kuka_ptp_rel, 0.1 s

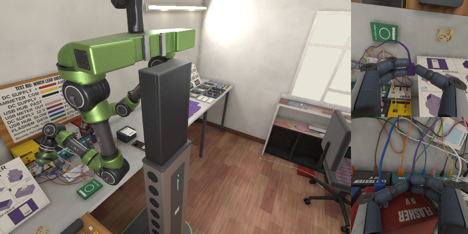R joints -20 35 56 -24 -94 -85, 638 -28 941, -7 27 -96, -23 93 28, 3, tips 0 -10 128, 12 10 129, -12 10 131. L joints 12 -14 133 -40 -104 -117, 340 347 1023, 0 0 -100, 0 100 0, 10, tips 0 17 128, 12 -9 130, -12 -11 131. Torso joints 748. Base. Camera -531 576 1757, 47 -72 -50, -83 -56 2

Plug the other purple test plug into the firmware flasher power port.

R: GRIP(0.0)
L: GRIP(0.0)
